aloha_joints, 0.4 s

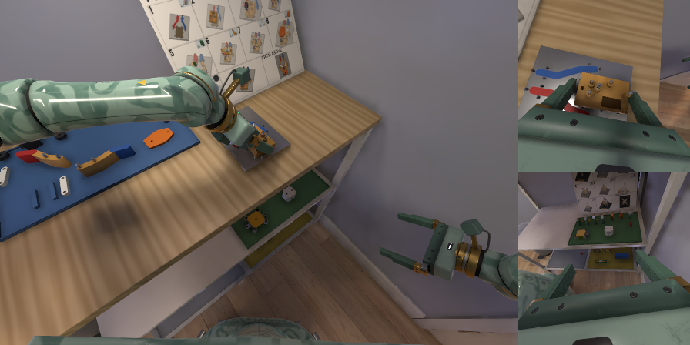R joints -28 57 8 107 134 -40 98, 381 -344 697, 55 65 -52, 77 -64 2, 110. L joints 97 33 -94 107 80 -59 -135, 564 17 857, 37 -48 -79, -79 -61 0, 95. Torso joints 214. Base. Camera 194 1 1235, 57 1 -82, 2 -100 0
[1.686, 0.570, -1.633, 1.865, 1.395, -1.030, -2.354, 0.86, -0.495, 0.997, 0.138, 1.868, 2.333, -0.692, 1.716, 1.00, 0.214, 0.000, 0.000, 0.000]

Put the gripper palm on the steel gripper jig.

[1.695, 0.569, -1.631, 1.865, 1.410, -1.036, -2.355, 0.69, -0.495, 0.997, 0.138, 1.868, 2.333, -0.692, 1.716, 1.00, 0.214, 0.000, 0.000, 0.000]
